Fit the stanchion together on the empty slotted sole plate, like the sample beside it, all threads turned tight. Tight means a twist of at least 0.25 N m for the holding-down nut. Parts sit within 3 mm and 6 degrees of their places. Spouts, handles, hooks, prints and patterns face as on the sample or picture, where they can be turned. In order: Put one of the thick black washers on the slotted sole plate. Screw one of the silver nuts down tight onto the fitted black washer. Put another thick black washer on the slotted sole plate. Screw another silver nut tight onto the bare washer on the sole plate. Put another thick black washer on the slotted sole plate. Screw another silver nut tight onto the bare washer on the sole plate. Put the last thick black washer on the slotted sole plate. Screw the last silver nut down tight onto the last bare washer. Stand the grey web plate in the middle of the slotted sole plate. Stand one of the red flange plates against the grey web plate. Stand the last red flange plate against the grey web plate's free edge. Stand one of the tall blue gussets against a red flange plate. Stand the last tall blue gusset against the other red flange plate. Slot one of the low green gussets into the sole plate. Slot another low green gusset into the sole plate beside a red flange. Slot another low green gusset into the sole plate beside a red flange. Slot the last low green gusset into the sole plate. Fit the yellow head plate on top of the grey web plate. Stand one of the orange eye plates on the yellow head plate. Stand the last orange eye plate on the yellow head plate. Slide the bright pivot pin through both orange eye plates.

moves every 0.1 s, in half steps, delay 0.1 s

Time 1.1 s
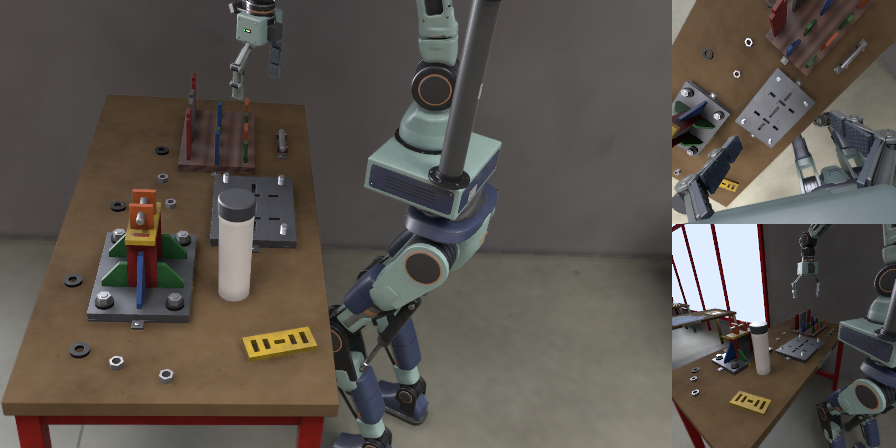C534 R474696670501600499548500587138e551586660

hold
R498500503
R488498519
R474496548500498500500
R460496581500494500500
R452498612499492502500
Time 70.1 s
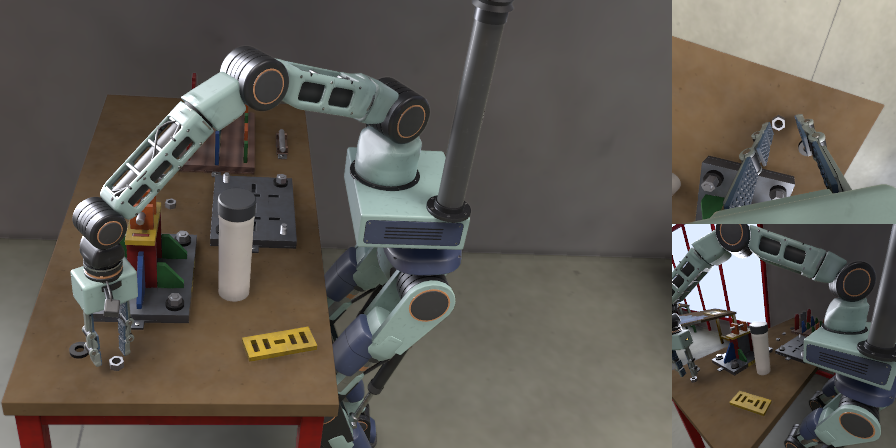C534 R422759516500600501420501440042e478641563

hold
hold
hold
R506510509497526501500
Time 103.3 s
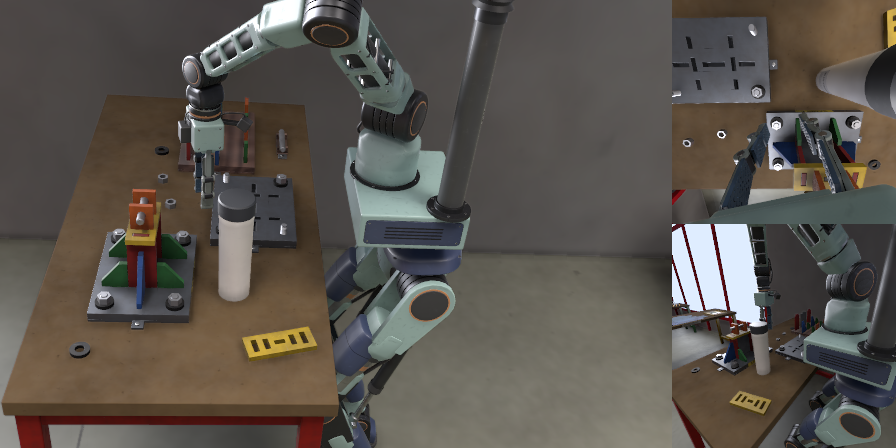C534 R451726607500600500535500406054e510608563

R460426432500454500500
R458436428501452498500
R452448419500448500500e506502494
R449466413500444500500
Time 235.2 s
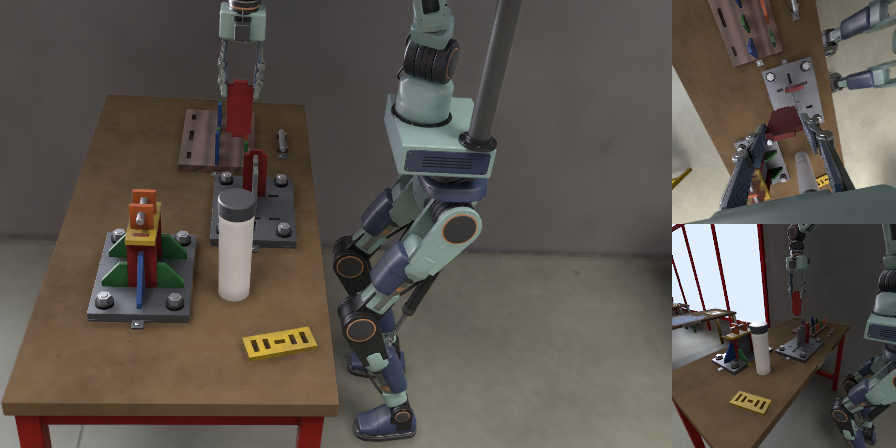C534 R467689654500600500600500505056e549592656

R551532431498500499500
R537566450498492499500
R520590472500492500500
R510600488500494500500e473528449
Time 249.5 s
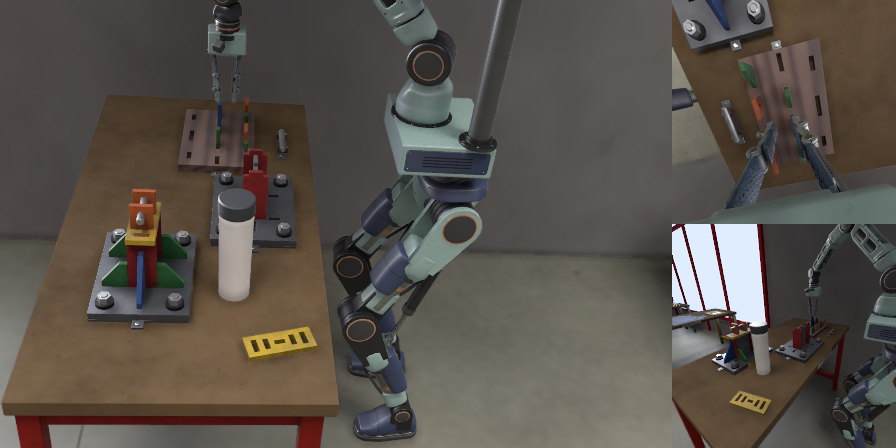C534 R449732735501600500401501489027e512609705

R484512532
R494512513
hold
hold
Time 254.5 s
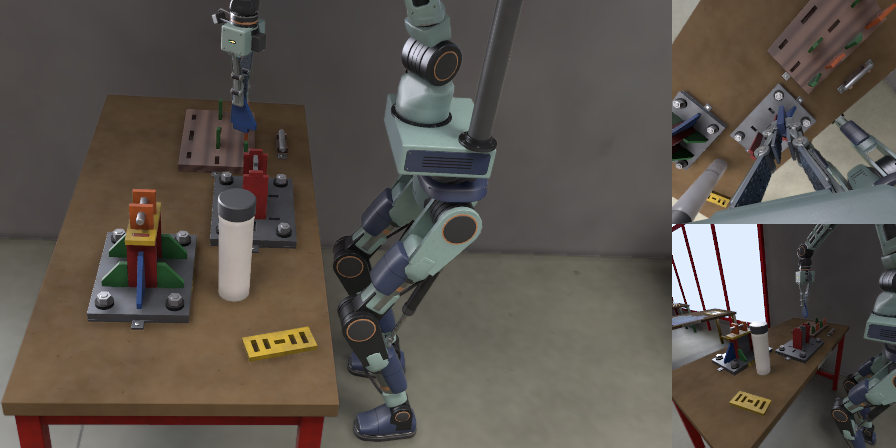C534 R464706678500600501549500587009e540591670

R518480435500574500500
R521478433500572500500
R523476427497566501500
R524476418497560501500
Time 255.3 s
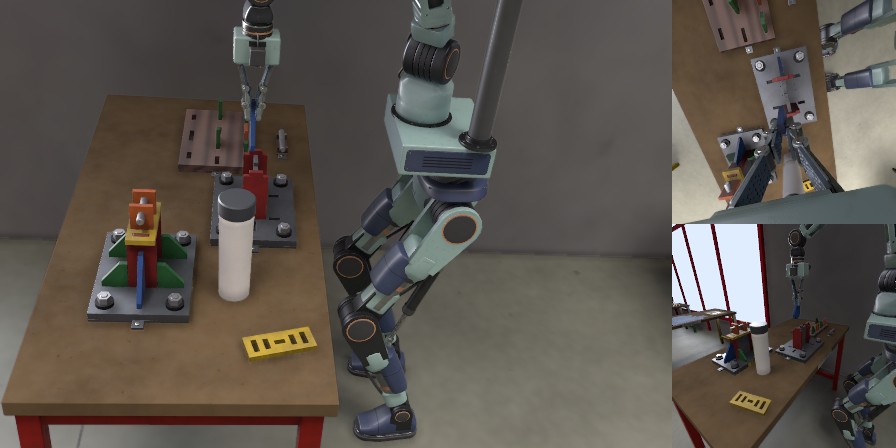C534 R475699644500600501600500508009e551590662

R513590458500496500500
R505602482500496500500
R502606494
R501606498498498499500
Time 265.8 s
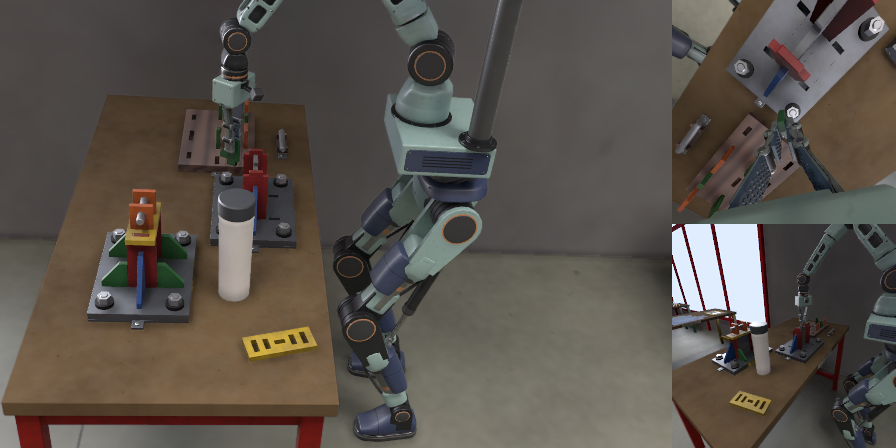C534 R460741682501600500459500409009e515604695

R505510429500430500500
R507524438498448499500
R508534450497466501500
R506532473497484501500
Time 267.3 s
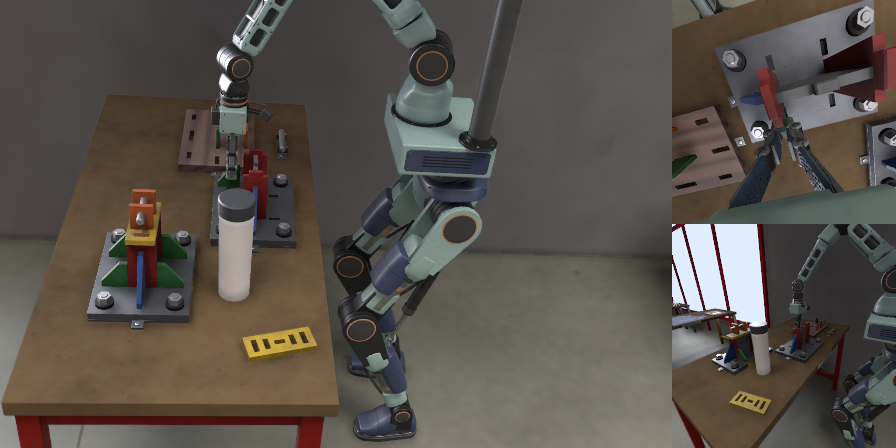C534 R462750666501600500508499400009e509609690

R506510499
R500512500500500500500
R500514500
R500516500
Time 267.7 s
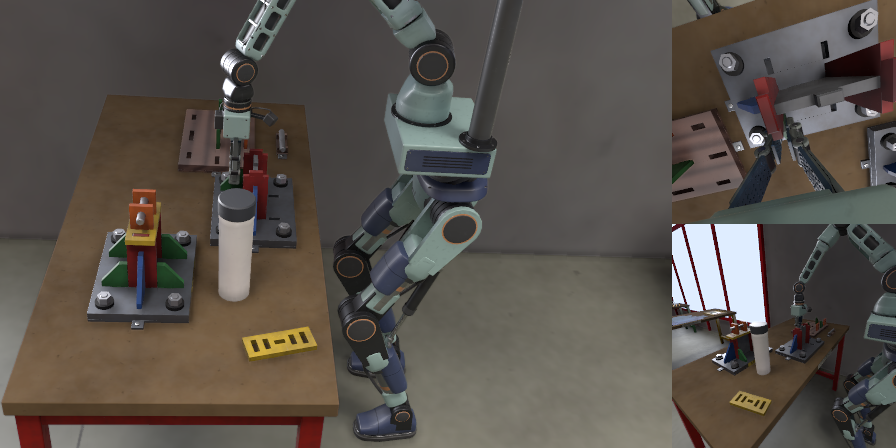C534 R463752666500600499508499400009e508610689

R500514500
R500508500
hold
hold
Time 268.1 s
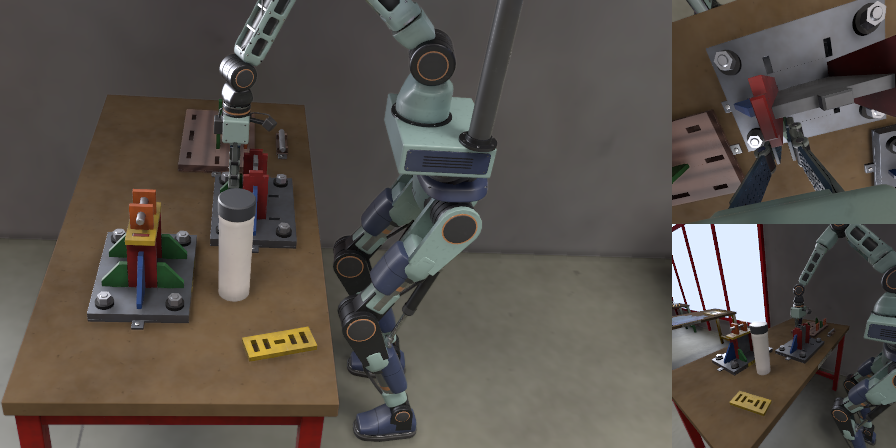C534 R463755665500600499508499400009e506612688

R500504500500500500515
hold
hold
hold
hold
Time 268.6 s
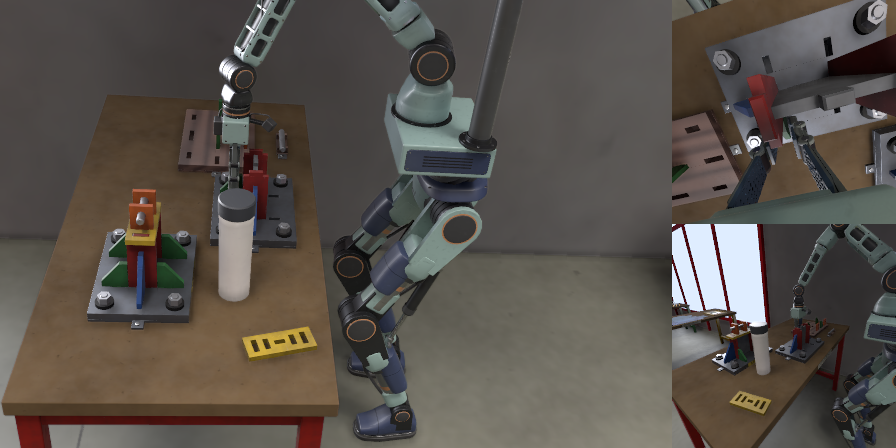C534 R463756665500600499508499400025e506612688

hold
R500486500
R502464501
R500444504500502500503
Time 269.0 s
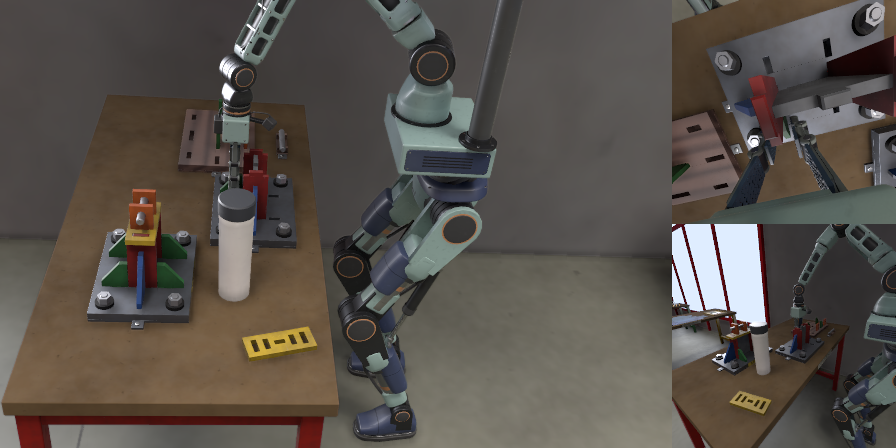C534 R463754665500600499508499400024e507612689

R494434510500504500500
R481444526500514500500
R469470549500530500500
R460490570500550500500
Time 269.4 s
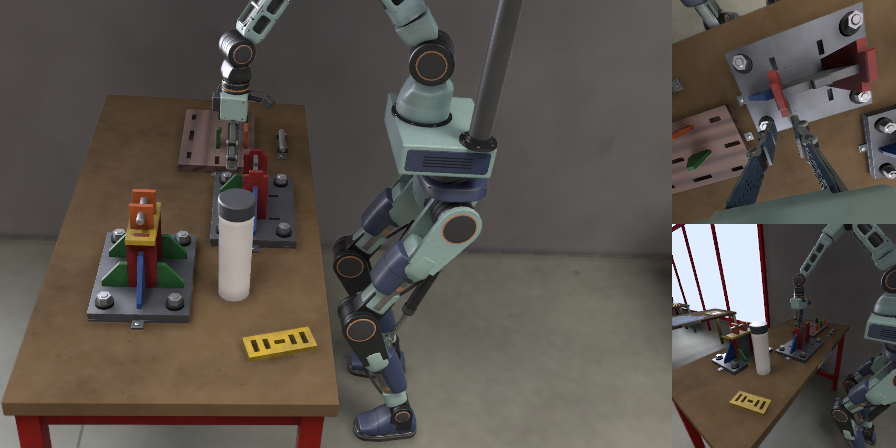C534 R461741669500600500500500400027e514605692

R459498583500570500500
R461498587500580500500e491510511
R467498588500582500500e492510509
R471500590500584500500e491510511
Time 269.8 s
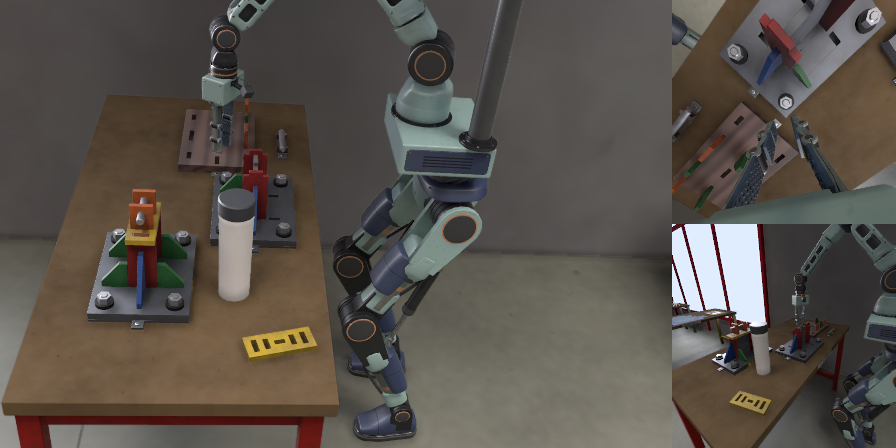C534 R452741687500600500450500413027e512607696

R476500594500584500500
R481500592500582500500
R489500595502578501500
R494500596502568501500
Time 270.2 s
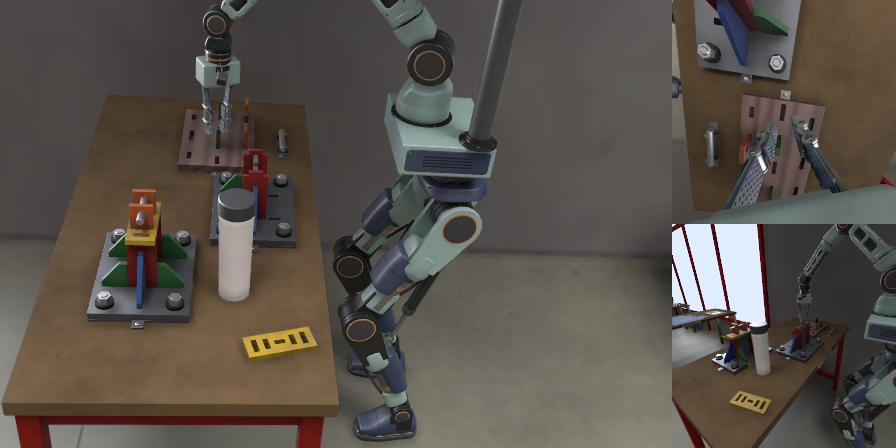C534 R447741707500600499408500460027e510609699

R498502589500552500500
R499508568500534500500
R501514539502516501500
R501512517
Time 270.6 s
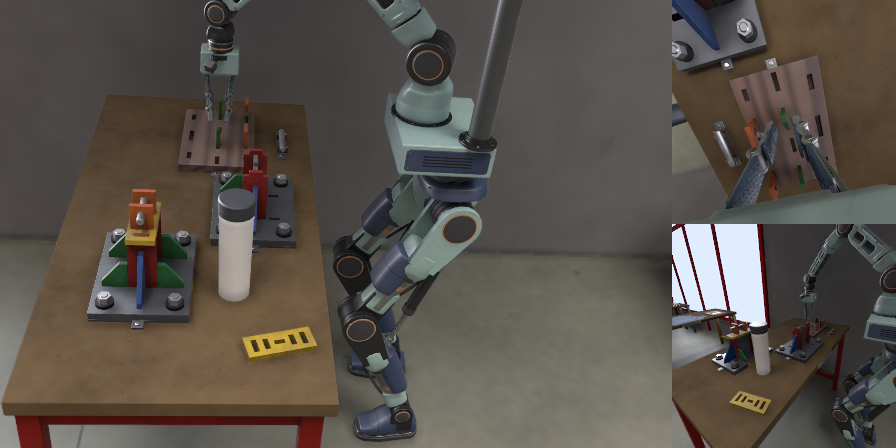C534 R447742724500600499400500493027e509612705

hold
hold
hold
hold
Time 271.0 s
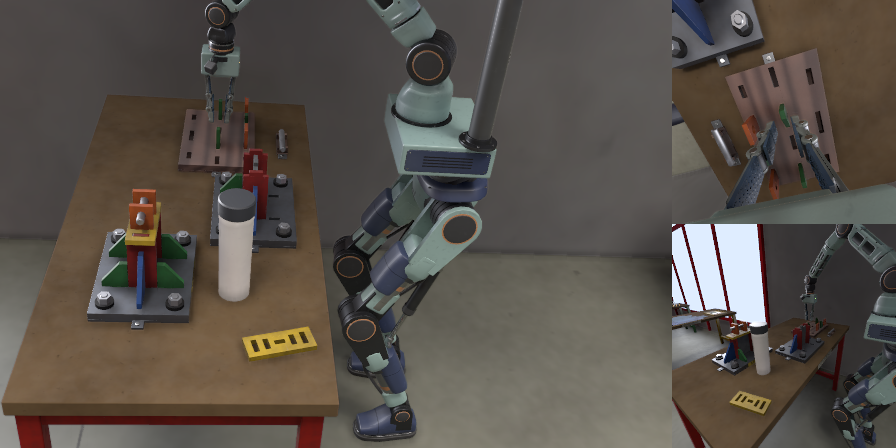C534 R447743725500600500400500494027e508613706

hold
R498510499500498500500
R497520498
R498532499
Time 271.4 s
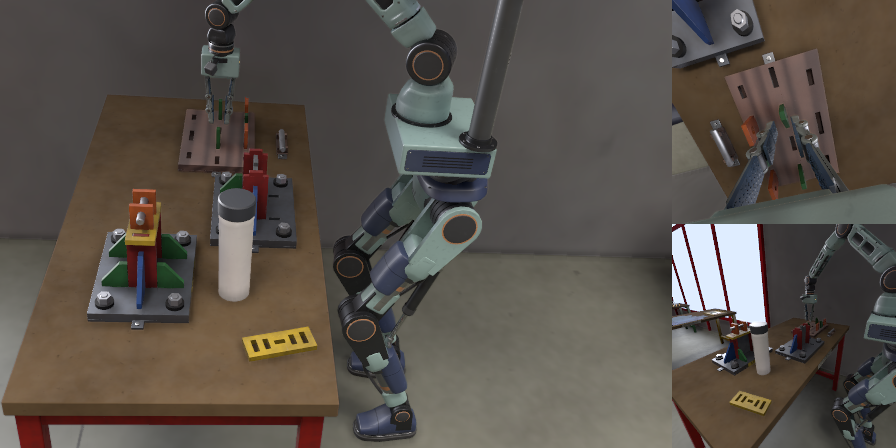C534 R446744725500600500400500493027e508613706

R498538499
R500542500
R500538500
R500526500
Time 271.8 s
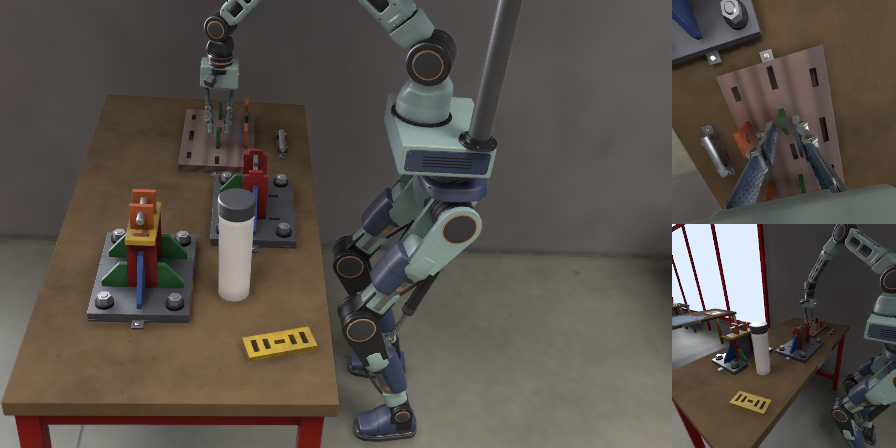C534 R446753725500600500400500493027e504618707

R500512500
R500504500
hold
R500500500500498500473
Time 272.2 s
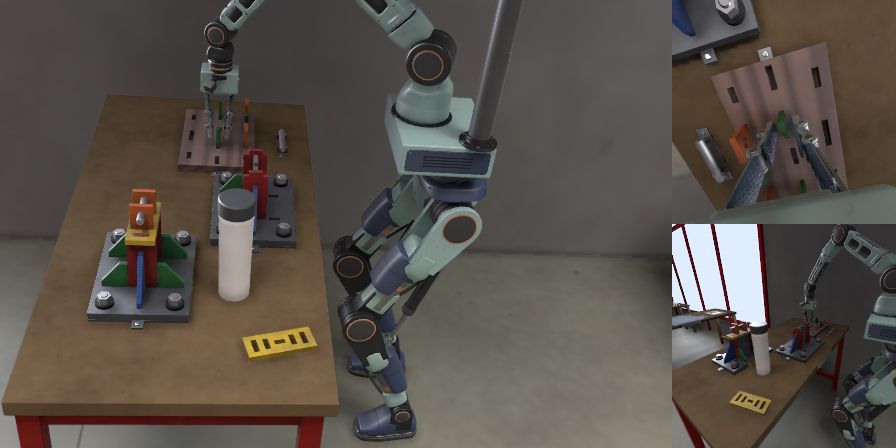C534 R446755725500600500400500493027e503620707

hold
hold
hold
hold
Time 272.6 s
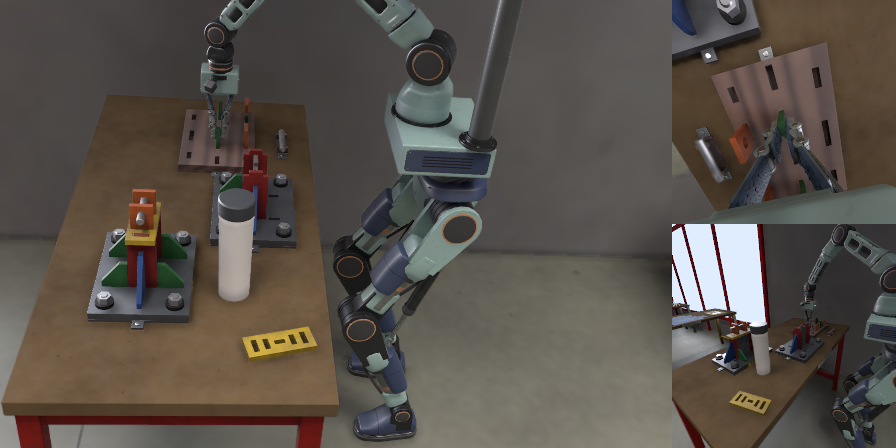C534 R446755725500600500400500492010e503620708

hold
hold
hold
hold
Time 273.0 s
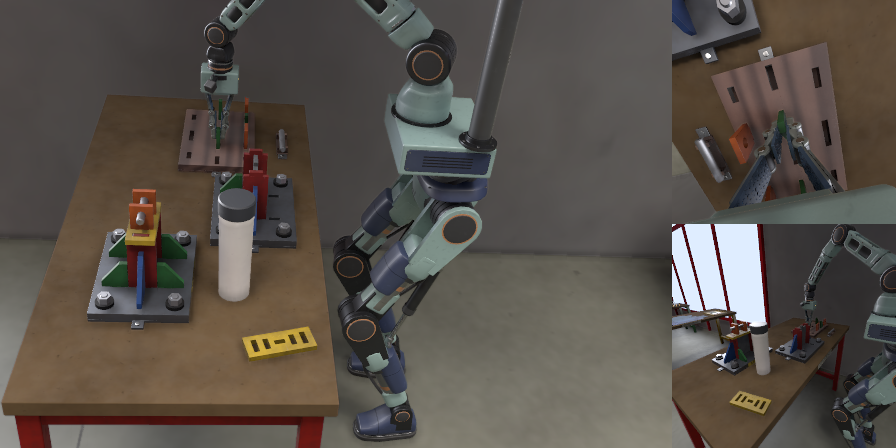C534 R446755725500600500400500492009e503620708

hold
R500482500
R499466497
R502454485500498500500
R507452467501492498500
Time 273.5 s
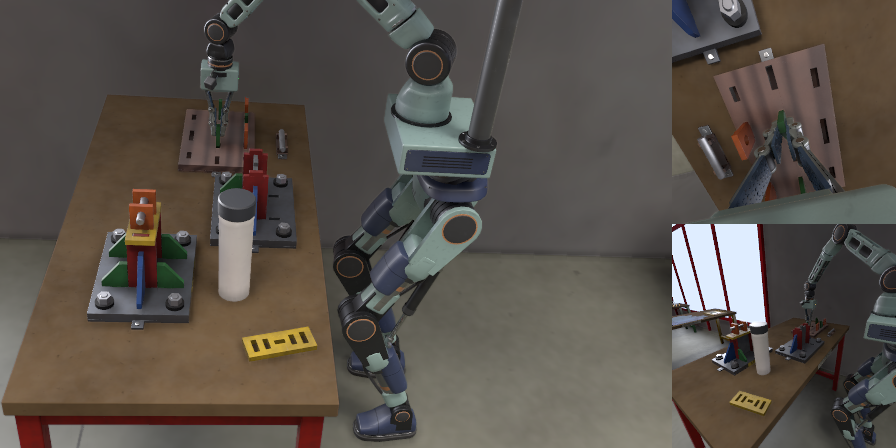C534 R446752725500600500400500492009e504618707

R513456439501478498500
R516460415500464500500e527462458
R521466400500452500500
R520468399500444500500
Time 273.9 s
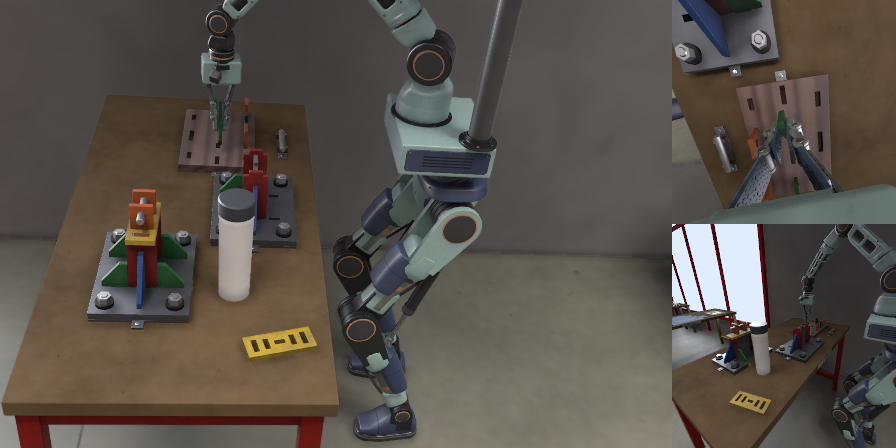C534 R449743712500600500403500476009e510610700

R520470399498438499500
R520470399498436499500
R519472400498436499500
R520472399498434499500
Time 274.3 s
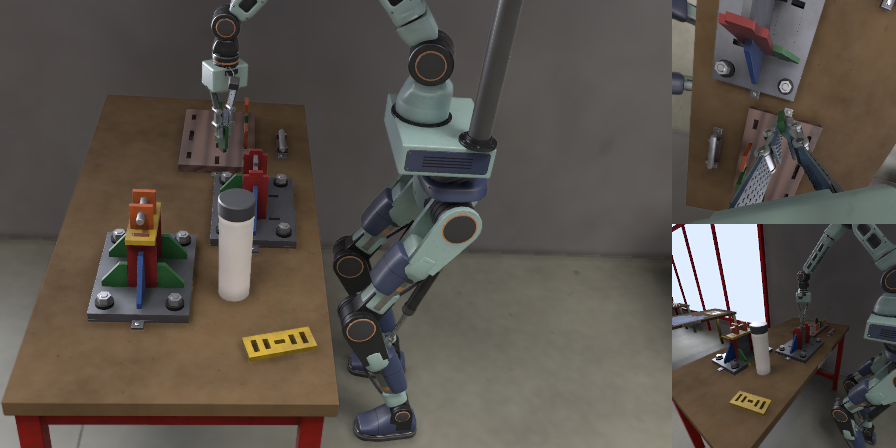C534 R453736691500600500423500437009e515604694

R521476400500436500500
R521482397500434500500
R520500399498438499500
R518520402498444499500
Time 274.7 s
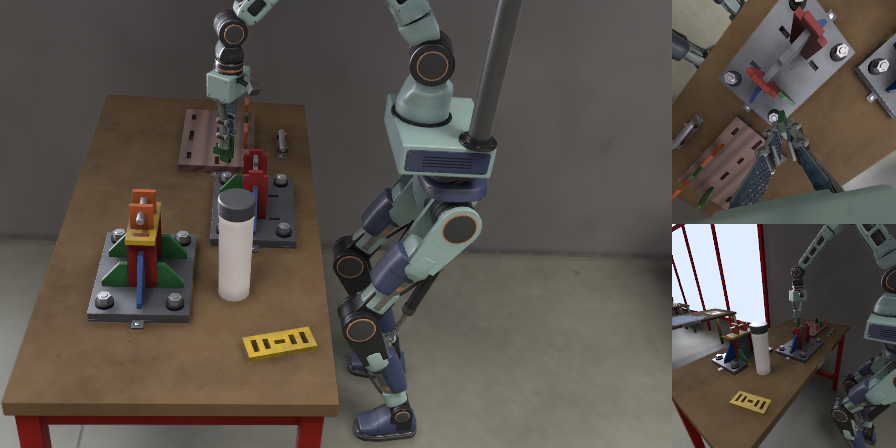C534 R458732668500600500463500407009e519601688

R519542408498452499500
R517556414500460500500e466532457
R514558430500472500500e469534456
R510548447500482500500e474530467
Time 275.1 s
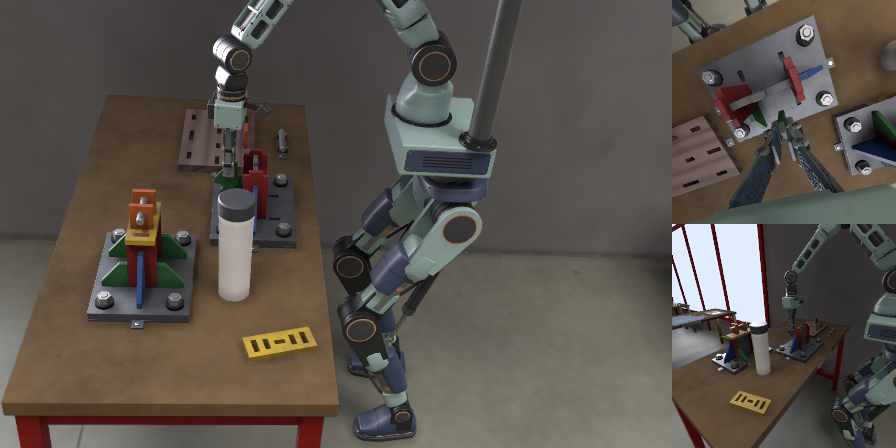C534 R462740648501600500499500400009e513606681

R506534468497492501500e481520481
R502522485497496501500
R502510497
hold
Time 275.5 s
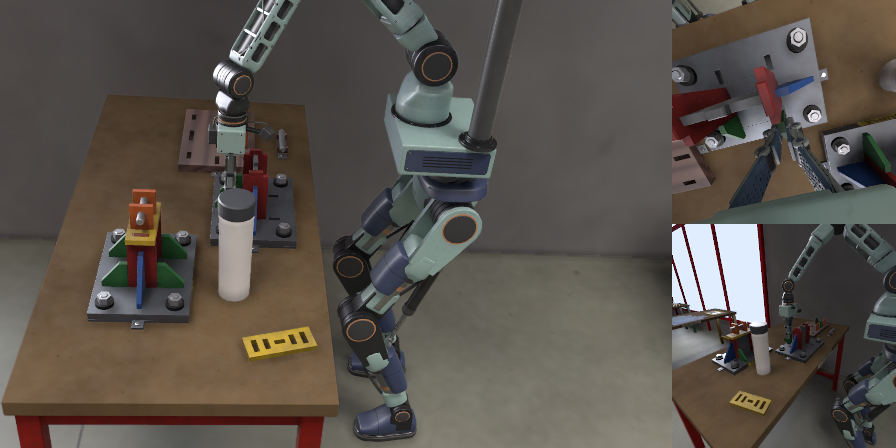C534 R463748641501600499508499400009e508611675

hold
R500498500
hold
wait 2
R509504501
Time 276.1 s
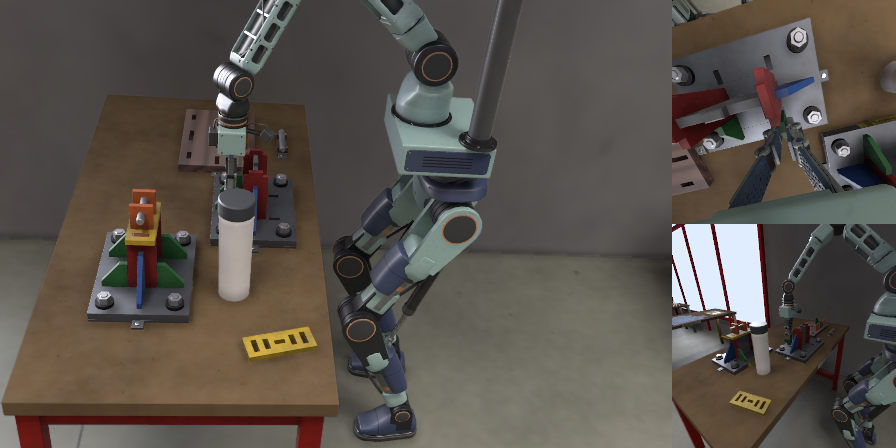C534 R463749640501600499508499400009e508612675

R515512502
R512514503501500503500
R504512500
R500512500
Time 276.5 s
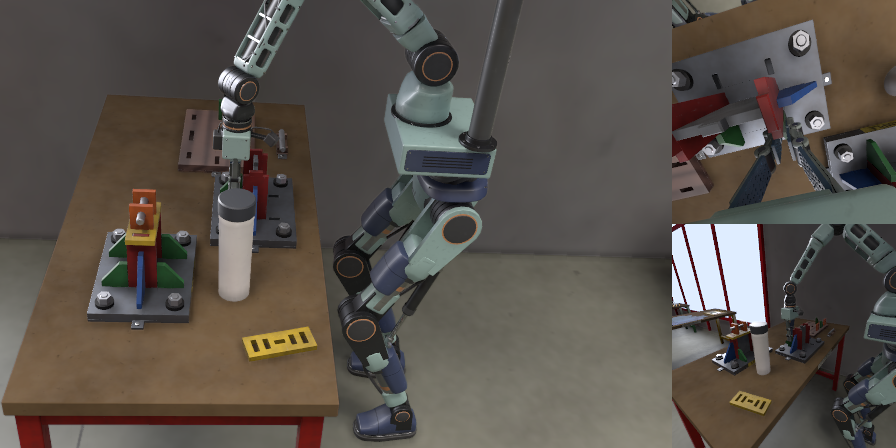C534 R466752641499600499508499400009e508612675

R500514500
R500514500
R500514500
hold
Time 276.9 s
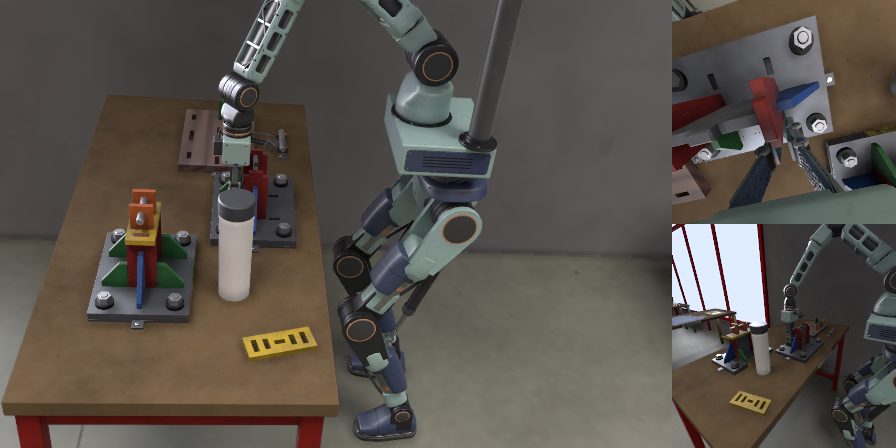C534 R466755641499600500508500400009e507614673

hold
R502506501500500500515
hold
hold
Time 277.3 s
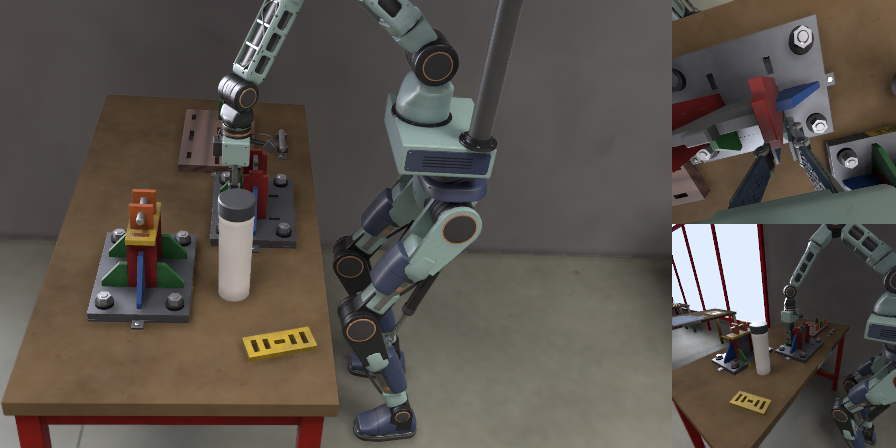C534 R466756641500600499508499400015e506614674

hold
R500496500
R500476500
R500454500500502500500
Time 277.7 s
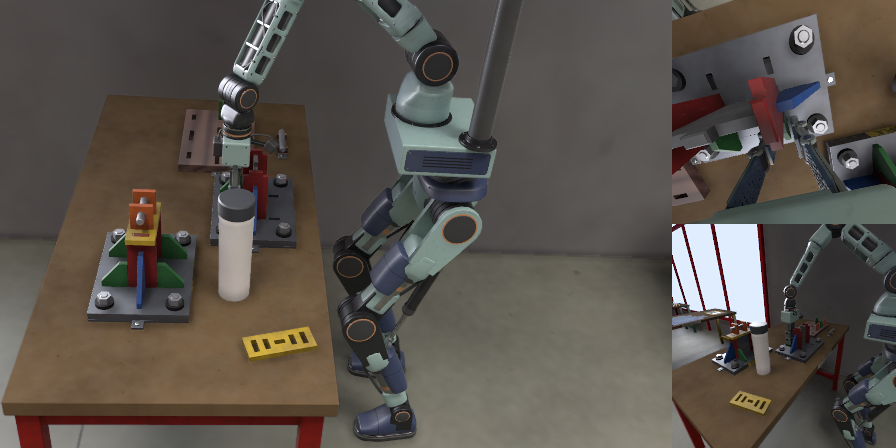C534 R466755641500600499508500400024e506614673

R498434506
R495426516500504500503
R487418535500510500500
R484412554501518498500
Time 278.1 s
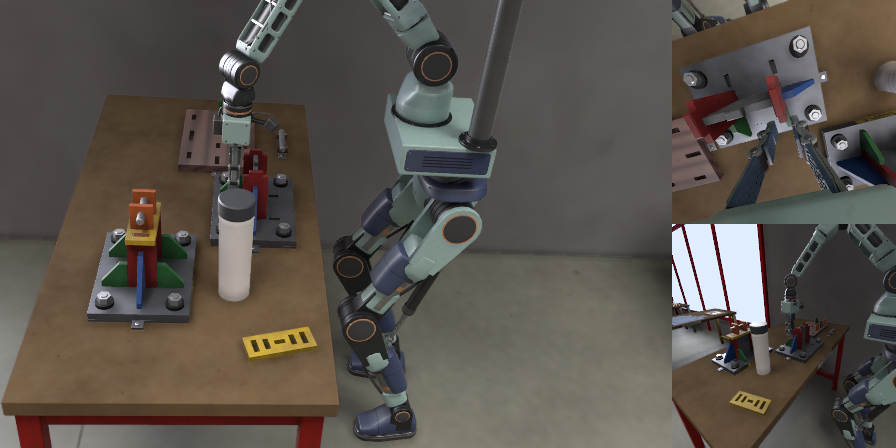C534 R465741643499600499506499400027e513607678

R482418569501526498500
R477434580500532500500
R476456594500538500500
R478478605499546497500
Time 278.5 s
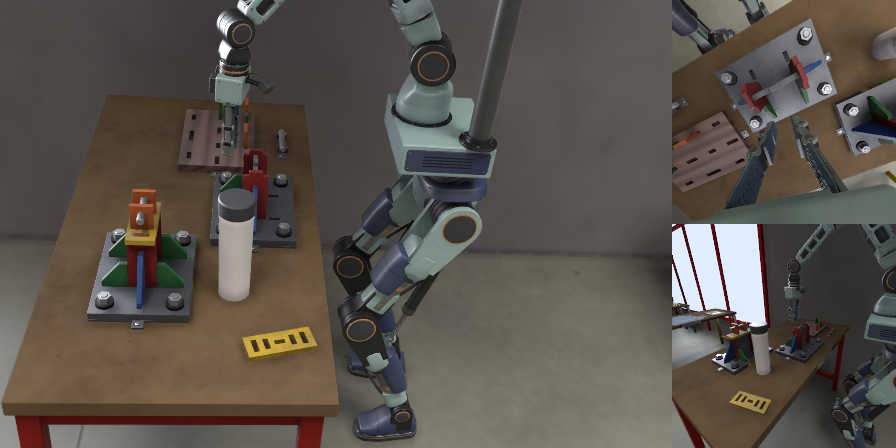C534 R460724659499600500485499401027e522599686

R482500607499550497500
R484516606500552500500e496504521
R489524607502552501500
R494524610503552499500
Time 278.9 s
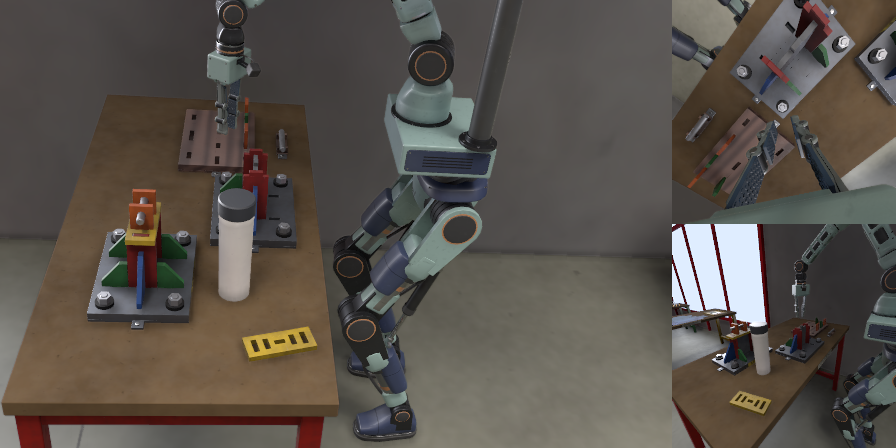C534 R456725682500600499449499414027e523598693

R497524609501552498500
R499524609500550500500
R504526609502550501500
R508524607502550501500
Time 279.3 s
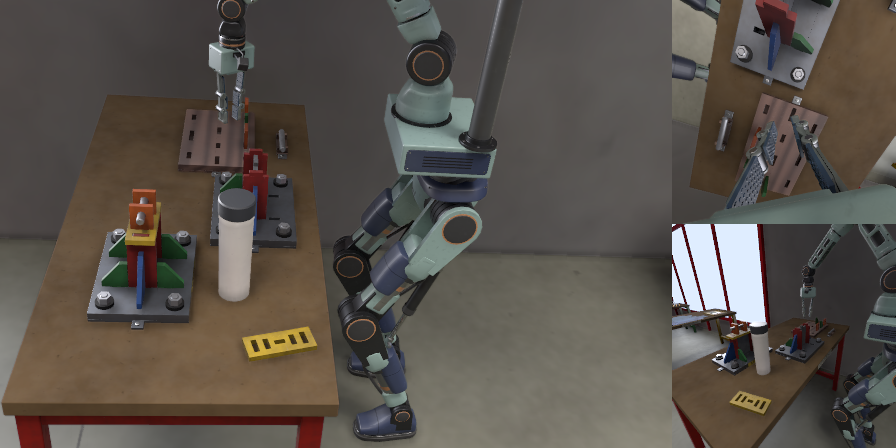C534 R456730706500600499420500439027e521601699

R511524605502548501500
R515524607500546500500
R519524607500542500500
R522526607503538499500
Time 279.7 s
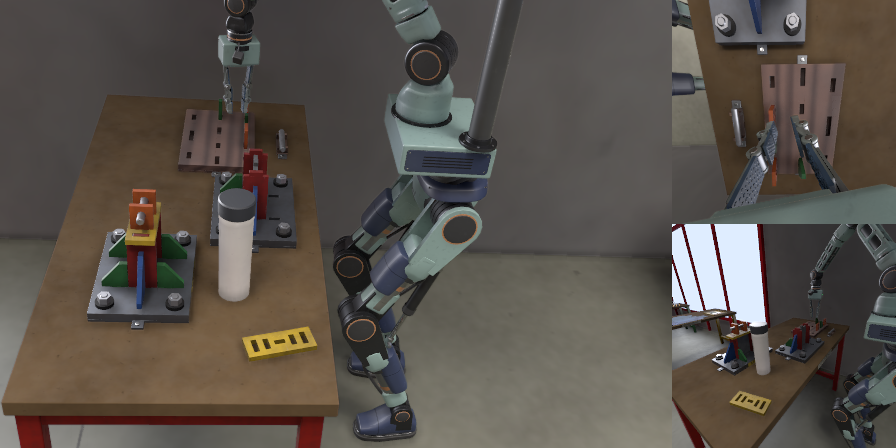C534 R458736729500600499404500472027e519604708

R521524589503530499500
R519522574500522500500e492518528
R512522548500514500500
R505518525502506501500
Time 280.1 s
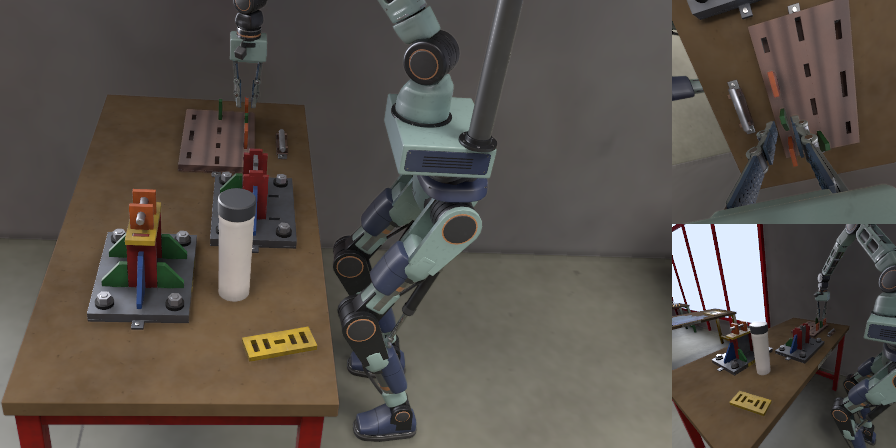C534 R463741747501600499400501492027e517608716

R503510507
hold
hold
hold
hold
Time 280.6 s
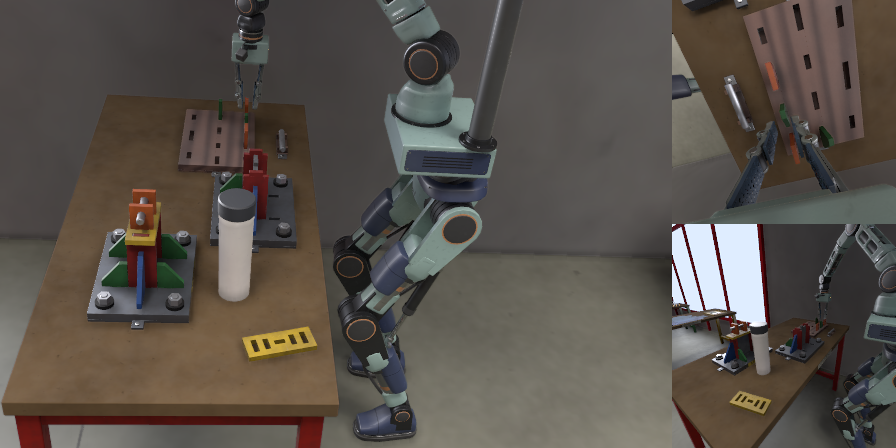C534 R463743749500600500400500493027e516610717

R498510499
R497522498
R497534498
R498538499
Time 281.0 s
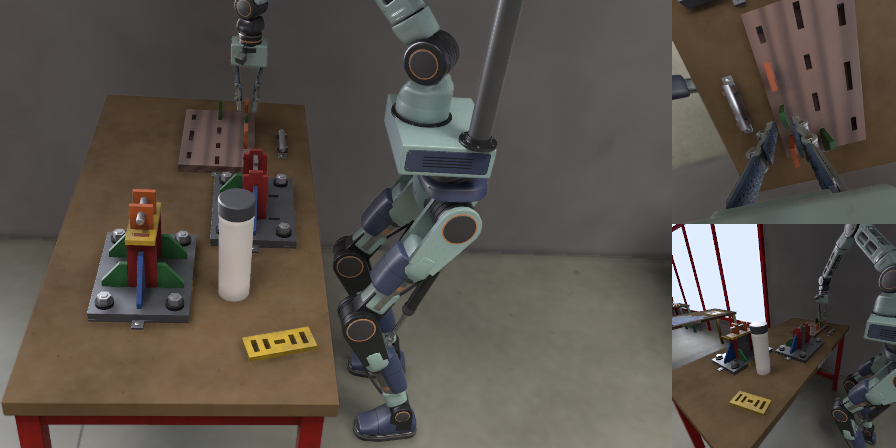C534 R463746748500600500400500493027e515611718

R500542500
R500540500
R500528500
R500512500
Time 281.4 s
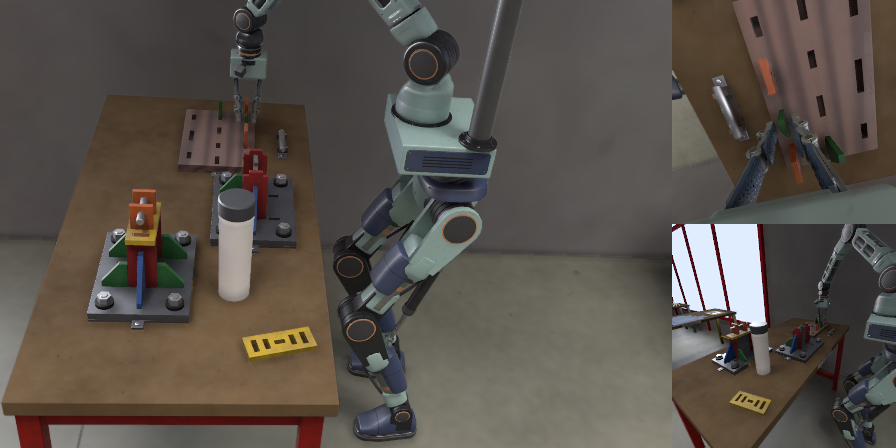C534 R463754748501600500400501493027e511616720

hold
hold
R500500500500500500473
hold
hold
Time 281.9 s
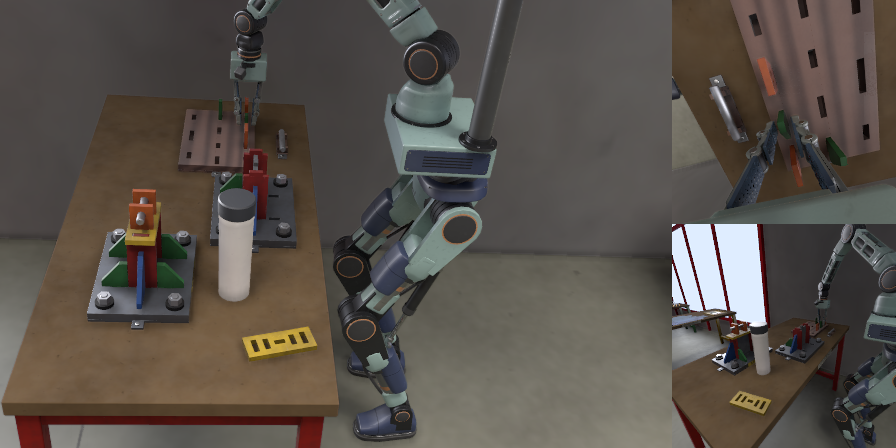C534 R463755748500600500400500493027e511617720

hold
hold
hold
hold
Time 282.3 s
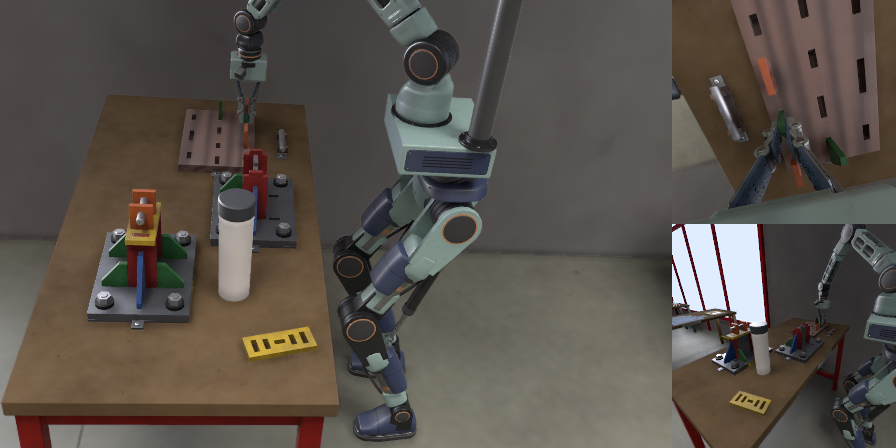C534 R463755748500600500400500493009e511617720

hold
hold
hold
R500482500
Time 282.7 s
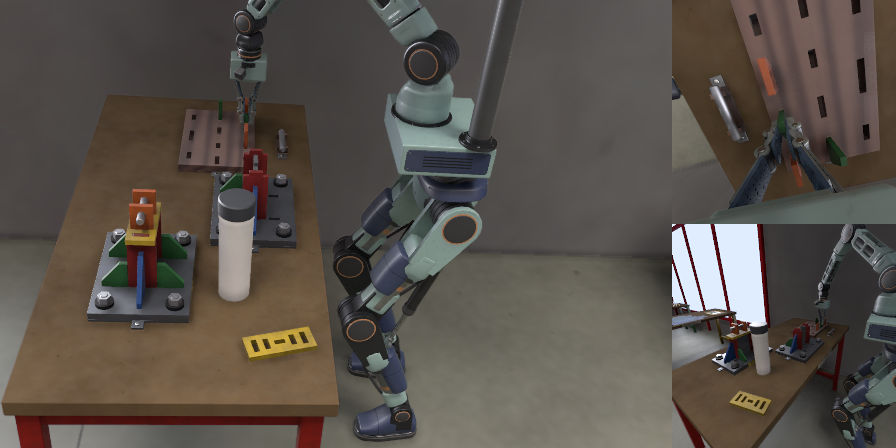C534 R463755748500600500400500493009e511617720

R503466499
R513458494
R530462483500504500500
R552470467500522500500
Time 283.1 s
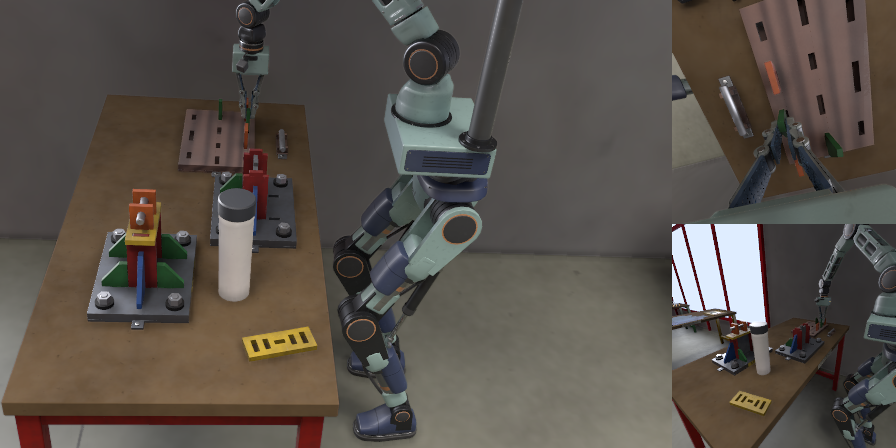C534 R465749747500600500400500494011e513613719

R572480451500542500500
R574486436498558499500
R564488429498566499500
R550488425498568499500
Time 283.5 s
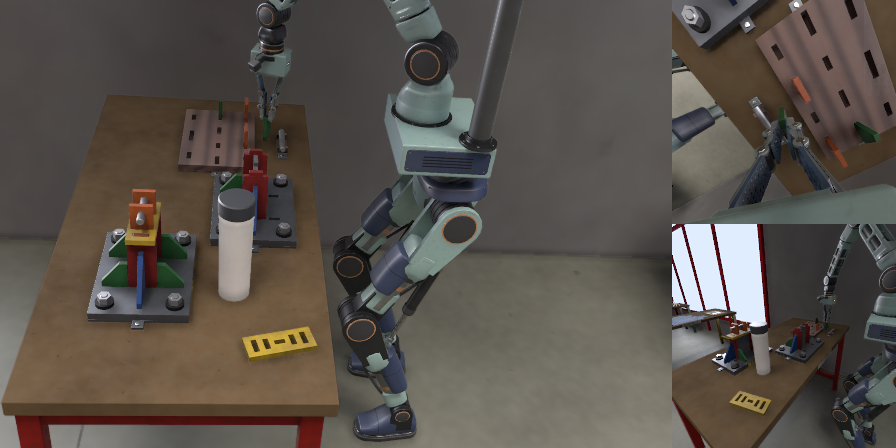C534 R479745736500600500404500527010e521603711

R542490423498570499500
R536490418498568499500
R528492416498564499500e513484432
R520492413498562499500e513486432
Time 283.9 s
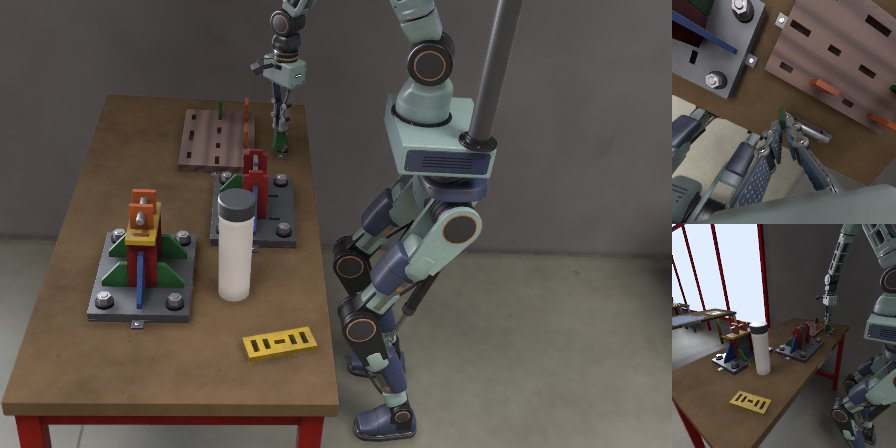C534 R488743719500600500430500571009e526597698

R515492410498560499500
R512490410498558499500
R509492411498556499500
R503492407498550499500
